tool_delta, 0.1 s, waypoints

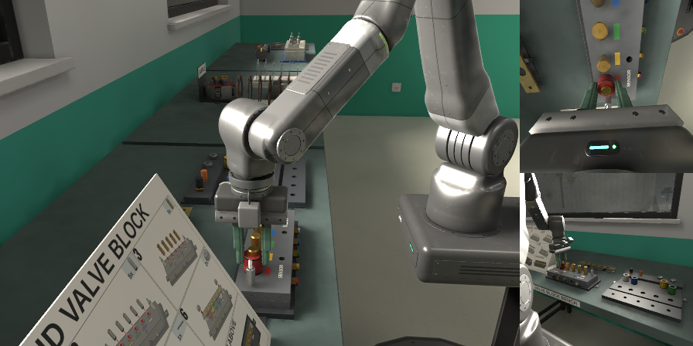R -15 421 631, 0 100 0, 100 0 -10, 31. Base. Camera 1316, 0 40 92, 100 1 0

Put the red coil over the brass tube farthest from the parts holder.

R500500500500500500513 B501500500
